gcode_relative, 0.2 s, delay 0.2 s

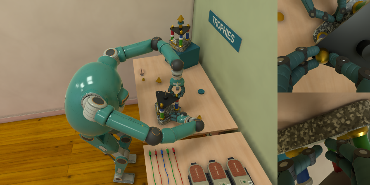R 470 -9 58, -56 72 -40, -83 -50 26, 3, tips 0 -11 146, 12 10 147, -12 10 147. L 497 57 176, 0 1 -100, -100 5 0, 13, tips 0 16 145, 12 -15 146, -12 -15 145. Base. Camera 422 -884 1056, -14 74 -66, 99 8 -11

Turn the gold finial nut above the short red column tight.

T1 G91 G1 X0.0 Y0.0 Z0.0 A0.0 B0.0 C0.0 S1.2
T2 G91 G1 X0.1 Y1.2 Z-0.2 A0.1 B-0.1 C-21.2 S0.0
